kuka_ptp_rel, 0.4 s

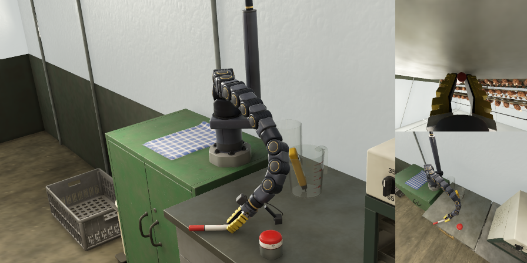R joints -7 30 -14 8 -39 28 134, 503 71 19, 8 -70 -71, 99 11 1, 13. Camera 1833 299 856, -91 -21 -37, -19 98 -9

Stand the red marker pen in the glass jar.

PTP_REL {A1 -0.08, A2 -0.74, A3 -0.21, A4 0.61, A5 1.36, A6 -0.17, A7 -0.41}
GRIP(5.4)
